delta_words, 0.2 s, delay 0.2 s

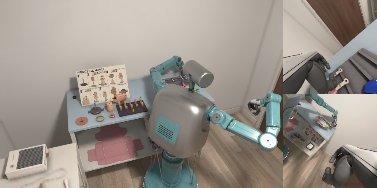R 750 1055 1232, 0 100 0, -22 0 97, 8, tips 18 31 106, 18 64 108, 7 43 74. L 413 1188 1962, 0 100 1, -94 0 -35, 8, tips 17 -31 106, 18 -63 108, 6 -44 74. Base. Camera 1221, -1 58 81, 100 2 0

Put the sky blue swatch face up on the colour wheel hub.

R right 0 close 1t500500500i500500500m500500500 L left 1 down 2 near 2 ccw 1 close 1t500500501i500499500m500500500 B500500500
